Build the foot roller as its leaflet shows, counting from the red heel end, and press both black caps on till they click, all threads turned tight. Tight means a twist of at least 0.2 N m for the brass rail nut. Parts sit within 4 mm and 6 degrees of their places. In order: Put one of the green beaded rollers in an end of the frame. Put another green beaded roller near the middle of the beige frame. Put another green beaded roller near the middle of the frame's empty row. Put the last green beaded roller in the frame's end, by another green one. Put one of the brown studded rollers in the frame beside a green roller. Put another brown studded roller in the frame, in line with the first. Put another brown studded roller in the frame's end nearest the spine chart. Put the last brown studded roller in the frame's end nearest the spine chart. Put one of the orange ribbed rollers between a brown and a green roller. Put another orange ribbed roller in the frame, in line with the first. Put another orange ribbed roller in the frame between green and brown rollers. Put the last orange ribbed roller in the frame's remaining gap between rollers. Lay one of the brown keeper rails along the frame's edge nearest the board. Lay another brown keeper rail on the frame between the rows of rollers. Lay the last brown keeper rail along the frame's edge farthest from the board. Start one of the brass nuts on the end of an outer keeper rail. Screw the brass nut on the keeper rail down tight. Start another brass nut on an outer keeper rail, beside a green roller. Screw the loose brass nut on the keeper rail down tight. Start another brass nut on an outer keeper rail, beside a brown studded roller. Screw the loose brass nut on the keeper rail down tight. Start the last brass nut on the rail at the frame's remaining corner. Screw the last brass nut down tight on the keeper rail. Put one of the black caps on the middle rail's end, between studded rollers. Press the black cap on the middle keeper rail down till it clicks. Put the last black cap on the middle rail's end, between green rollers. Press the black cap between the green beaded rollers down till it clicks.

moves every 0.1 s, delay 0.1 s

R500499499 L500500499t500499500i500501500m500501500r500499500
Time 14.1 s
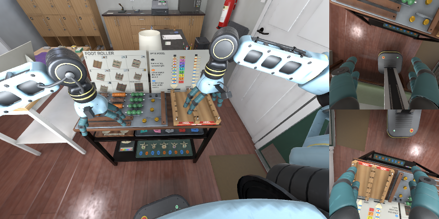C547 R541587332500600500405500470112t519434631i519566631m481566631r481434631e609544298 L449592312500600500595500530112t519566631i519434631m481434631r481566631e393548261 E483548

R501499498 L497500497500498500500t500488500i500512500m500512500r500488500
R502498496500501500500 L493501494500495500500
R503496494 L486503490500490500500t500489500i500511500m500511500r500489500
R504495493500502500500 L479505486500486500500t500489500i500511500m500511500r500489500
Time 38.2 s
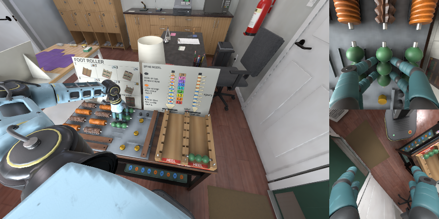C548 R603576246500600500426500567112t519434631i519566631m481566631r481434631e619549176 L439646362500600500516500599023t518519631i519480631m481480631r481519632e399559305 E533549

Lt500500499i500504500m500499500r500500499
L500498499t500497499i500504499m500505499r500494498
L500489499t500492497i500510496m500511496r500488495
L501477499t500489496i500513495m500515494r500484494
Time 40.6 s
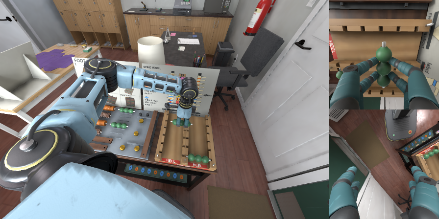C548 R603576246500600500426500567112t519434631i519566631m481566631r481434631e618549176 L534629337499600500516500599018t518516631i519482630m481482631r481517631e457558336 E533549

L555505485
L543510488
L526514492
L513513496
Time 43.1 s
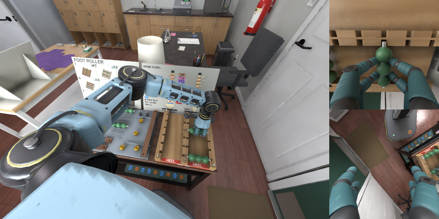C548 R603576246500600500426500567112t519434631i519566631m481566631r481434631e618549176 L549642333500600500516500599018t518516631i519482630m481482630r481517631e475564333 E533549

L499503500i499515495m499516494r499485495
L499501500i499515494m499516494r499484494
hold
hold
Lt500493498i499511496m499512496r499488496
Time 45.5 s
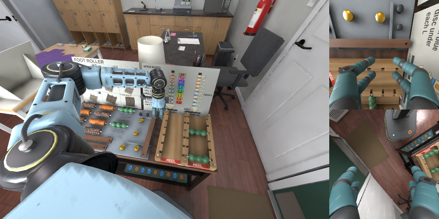C548 R603576246500600500426500567112t519434631i519566631m481566631r481434631e619549176 L488629357501600500516500599037t518526631i519473631m481474631r481526630e420558325 E533549

L434500525
L434500525
L434499525
L434499525
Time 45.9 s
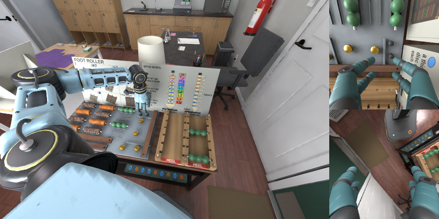C548 R603576246500600500426500567112t519434631i519566631m481566631r481434631e619549176 L469629365501600500516500599037t518526631i519473631m481474631r481526630e409558317 E533549

L435500524
L437503523
L448511520
L461520514
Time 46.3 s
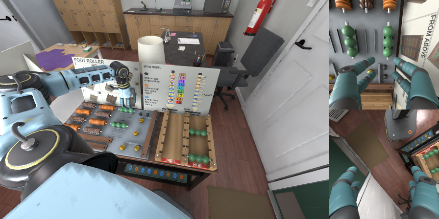C548 R603576246500600500426500567112t519434631i519566631m481566631r481434631e619549176 L445630374501600500516500599037t518526631i519473631m481474631r481526630e404558312 E533549

L476522508
L489518504
L496511501
hold
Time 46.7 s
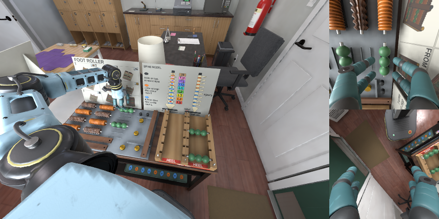C548 R603576246500600500426500567112t519434631i519566631m481566631r481434631e619549176 L439636376500600500516500599037t518526631i519473631m481474631r481526630e405559312 E533549

L500502499
hold
hold
hold
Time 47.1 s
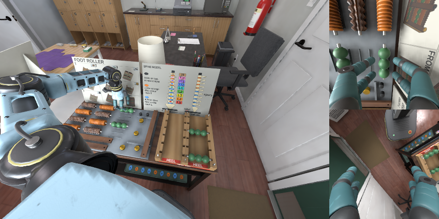C548 R603576246500600500426500567112t519434631i519566631m481566631r481434631e619549176 L439638377500600500516500599037t518526631i519473631m481474631r481526630e405559312 E533549

hold
hold
L501499498
hold
L501499498
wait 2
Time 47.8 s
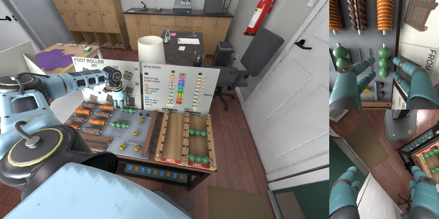C548 R603576246500600500426500567112t519434631i519566631m481566631r481434631e619549176 L439637376500600500516500599037t518526631i519473631m481474631r481526630e405559312 E533549

hold
L503510498502500499500
L506520498504500499500
L506524498506500499500
L503520498507500499500
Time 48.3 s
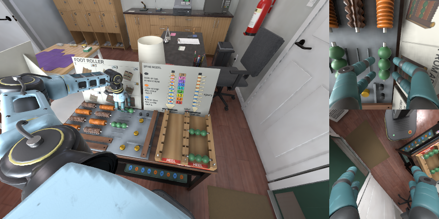C548 R603576246500600500426500567112t519434631i519566631m481566631r481434631e619549176 L441644376500600505516495599037t518526631i519473631m481474631r481526630e405559312 E533549

L501513498507500499500
L500507498507500499500
hold
hold
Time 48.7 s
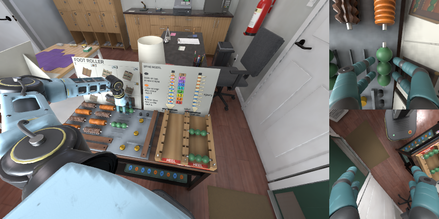C548 R603576246500600500426500567112t519434631i519566631m481566631r481434631e619549176 L441646376501599512516488598037t518526631i519473631m481474631r481526630e404559311 E533549

L500499499501500499500
hold
hold
hold
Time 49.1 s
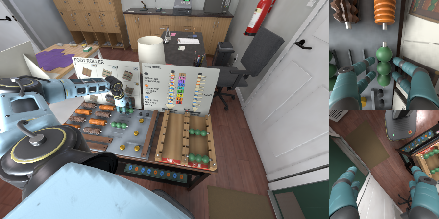C548 R603576246500600500426500567112t519434631i519566631m481566631r481434631e619549176 L441646376502599512516488598037t518526631i519473631m481474631r481526630e403559310 E533549

Lt500495500i500504500m500505500r500496500
hold
Lt500495500i500504500
Lt500495500i500504500m500504500r500496500
Lt500495500i500504500m500504500
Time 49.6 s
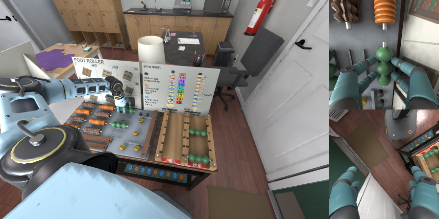C548 R603576246500600500426500567112t519434631i519566631m481566631r481434631e619549176 L441646376502599512516488598026t518520631i519478631m481478631r481522630e403559310 E533549

Lt500495500i500504500m500504500r500497500
L500500499500499500500t501500500i500504500m500504500r500496500
L500498499i500499500m500499500
L500490499499500500500t500497499i500502499m500502499r500499500
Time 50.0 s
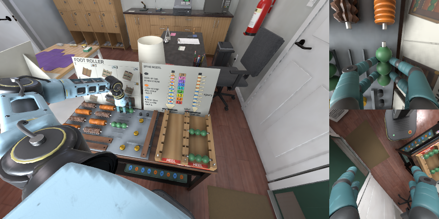C548 R603576246500600500426500567112t519434631i519566631m481566631r481434631e619549176 L441646376502599512515488598022t519519631i519480631m481481631r481520631e403559310 E533549

L500478499t500492498i500507498m500508498r500494498
L504463497498501500500t500490497i500512496m500513496r500490496
L511453493498500501500t500494498i500509497m500509497r500492497
L526458486497500501500t500495499i500508498m500508498r500493498
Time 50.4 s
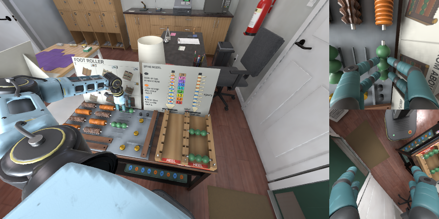C548 R603576246500600500426500567112t519434631i519566631m481566631r481434631e619549176 L442638376502599511516489598007t519511629i519488629m481489629r481513629e402558308 E533549

L541470479497500501500t500500502i500498503m500499503r500501503
L541484479i500498503
L527493486t500499502i500498503m500499503r500501503
L512498493t500497501i500502501m500503501r500498501
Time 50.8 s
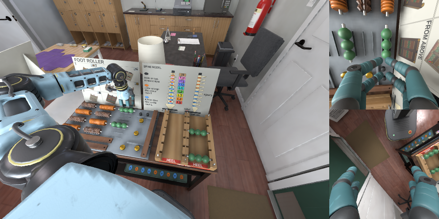C548 R603576246500600500426500567112t519434631i519566631m481566631r481434631e619549176 L454629369501600508516492598005t519510631i519488630m481490631r481512631e403558310 E533549

Lt500496500i500503500m500505500r500496500
Lt500496500i500504500m500505500r500495500
Li500504500r500496500
Li500504500r500496500
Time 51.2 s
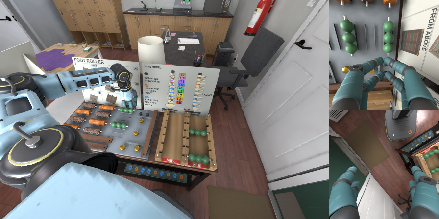C548 R603576246500600500426500567112t519434631i519566631m481566631r481434631e619549176 L455629369501600508516492598000t519506632i519492631m481494632r481508631e403558310 E533549

Li500503500r500497500
Lt500495498i500505498m500507497r500494498
hold
Li500505497
L497499500t500497499i500504498m500505498r500496498
L490499503499501500500t500504500i500498499m500498499r500503499
L481500506498503501500t500515500i500488500m500486500r500513500
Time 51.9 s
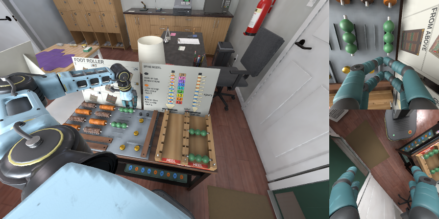C548 R603576246500600500426500567112t519434631i519566631m481566631r481434631e619549176 L454628369501600507516493598000t519505631i519491631m481494631r481508631e403558310 E533549

L469500511498505501500t500519500i500483500m500480500r500518500
L462502513498506501500t500517500i500485500m500482500
L462507512498506501500
L470511510498505501500
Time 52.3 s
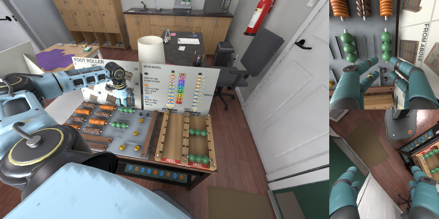C548 R603576246500600500426500567112t519434631i519566631m481566631r481434631e619549176 L443629373501600504522495597033t519525631i519476631m481476631r481525631e402557309 E533549

L482512506498503501500i500498500
L491510503498501500500
L497507500498500500500
L499503499498500500500
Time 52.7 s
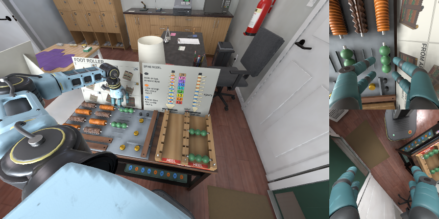C548 R603576246500600500426500567112t519434631i519566631m481566631r481434631e619549176 L439633375501600502525498597036t519526631i519474631m481474631r481526631e403558309 E533549

L500501499
hold
hold
hold
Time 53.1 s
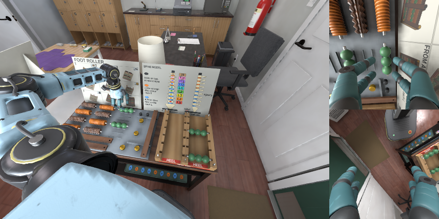C548 R603576246500600500426500567112t519434631i519566631m481566631r481434631e619549176 L439634375500600500525500597036t519526631i519474631m481474631r481526631e403558310 E533549

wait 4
L500500499500499500500
L503507500501496500500
L506515501503493500500
L507524501505491500500
L506527501505492499500
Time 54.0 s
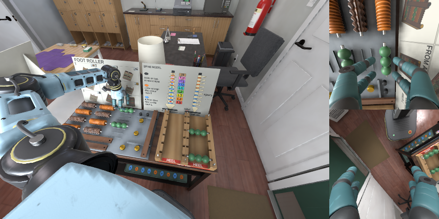C548 R603576246500600500426500567112t519434631i519566631m481566631r481434631e619549176 L440637376500600502520498598036t519526631i519474631m481474631r481526631e404559311 E533549

L504524500505495499500
L502518499505498499500
L501511498506499499500
L500505498506500499500
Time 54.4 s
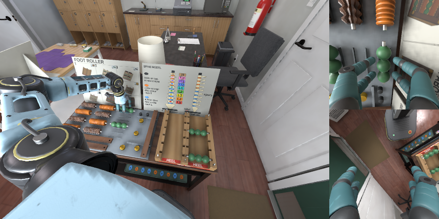C548 R603576246500600500426500567112t519434631i519566631m481566631r481434631e619549176 L441645376501600508514491599036t519526631i519474631m481474631r481526631e404560311 E533549

L500502499504500499500
hold
hold
hold
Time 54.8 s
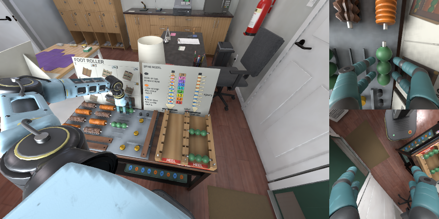C548 R603576246500600500426500567112t519434631i519566631m481566631r481434631e619549176 L441646376502599512514488598036t519526631i519474631m481474631r481526631e403559311 E533549

hold
Lt500494500i500505500m500505500r500494500
hold
Lt500494500m500505500
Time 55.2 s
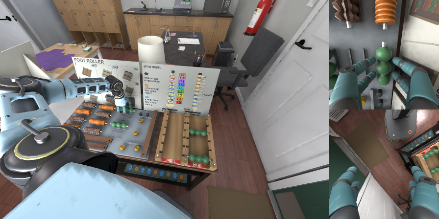C548 R603576246500600500426500567112t519434631i519566631m481566631r481434631e619549176 L441646376502599512514488598029t519522631i519477631m481477631r481522631e403559311 E533549

Lt500494500i500504500m500505500r500494500
Lt500494500i500504500m500505500r500494500
Lt500494500i500504500m500505500r500494500
L499499499500501500500t500498499i500501500m500502499r500498499
L499498499t500495498i500507498m500509497r500492497
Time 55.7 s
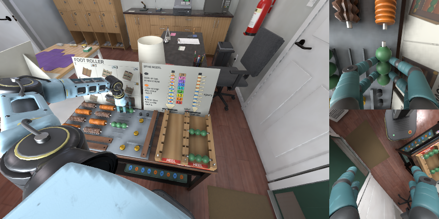C548 R603576246500600500426500567112t519434631i519566631m481566631r481434631e619549176 L441646376502599512514488598021t519517632i519480631m481480632r481518632e403559310 E533549

L499488499499500500500t500491496i500514495m500515494r500486494
L501475498t500489495i500517493m500518493r500483493
L508459495498499500500
L518451490m500516494
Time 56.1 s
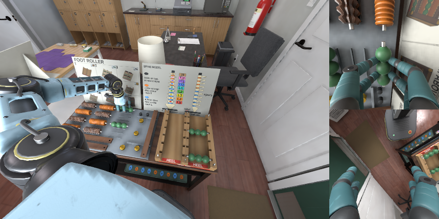C548 R603576246500600500426500567112t519434631i519566631m481566631r481434631e619549176 L441641376502599511514489598018t518515630i519482631m481482631r481517631e402558309 E533549

L535459482497500501500t500491497i500515494
L550474475
L560488470497501501500
L564495468497501500500
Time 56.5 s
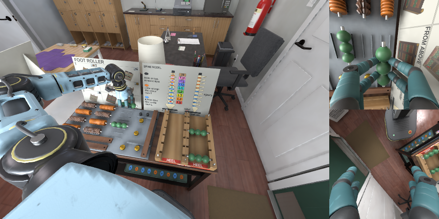C548 R603576246500600500426500567112t519434631i519566631m481566631r481434631e619549177 L453629370501600509514491599017t518516630i519482630m481482631r481517631e403558311 E533549

L565499466497500500500
L565499466497500500500e527504527
L564499466497500500500e532503529
L564499467497501500500
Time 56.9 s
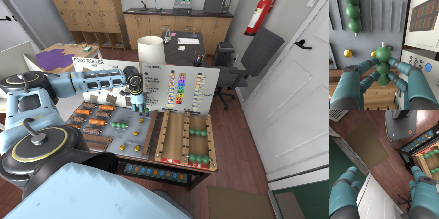C548 R603576246500600500426500567112t519434631i519566631m481566631r481434631e619549176 L475629359500600505514495599017t518516630i519482630m481482631r481517631e412560319 E533549

L564499467497501500500
L565499467497501500500
L564499466
L562500467498500499500e553504523
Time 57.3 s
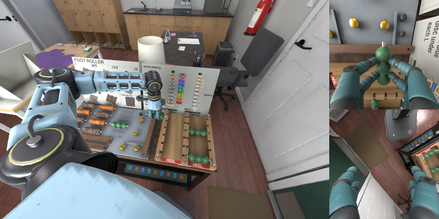C548 R603576246500600500426500567112t519434631i519566631m481566631r481434631e619549176 L497629348499600502515498599017t518516630i519482630m481482631r481517631e427562329 E533549

L555505471498500499500e549504518
L544510477e541507512
L528513485
L514513491
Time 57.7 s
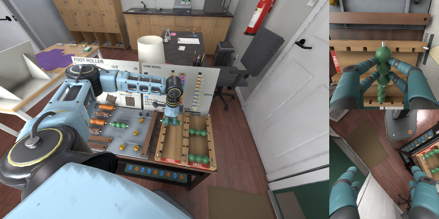C548 R603576246500600500426500567112t519434631i519566631m481566631r481434631e618549176 L515630339499600500515500599017t518516630i519482630m481482631r481517631e441563334 E533549

L505509496
L501505498
L500502500
hold
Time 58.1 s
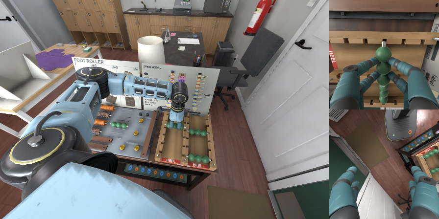C548 R603576246500600500426500567112t519434631i519566631m481566631r481434631e618549176 L518634338500600500515500599017t518516630i519482630m481482631r481517631e443565334 E533549

hold
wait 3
L498499499
L498500500
hold
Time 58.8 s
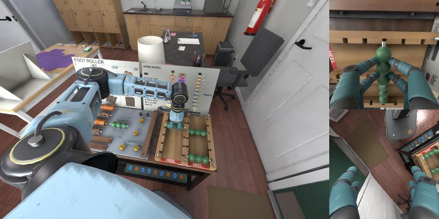C548 R603576246500600500426500567112t519434631i519566631m481566631r481434631e618549176 L518634338500600500515500599017t518516630i519482630m481482631r481517631e442565334 E533549

hold
hold
L499509499
L500518499500501500500
